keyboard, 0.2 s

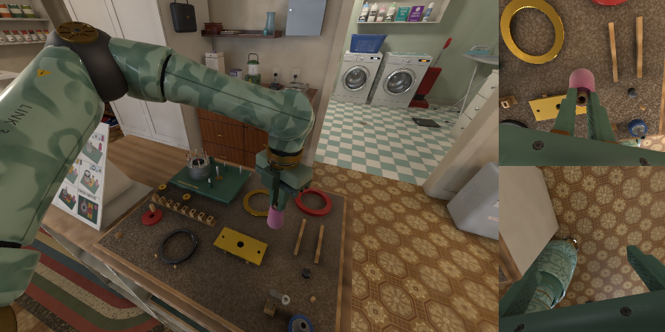R 447 237 23, -1 100 -1, 91 0 -41, 110. L 66 333 296, 0 100 -1, 66 -1 -75, 14. Base. Camera 469, 0 60 80, 100 0 0

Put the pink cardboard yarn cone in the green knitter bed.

L> a18 r3 w46 q10 x14
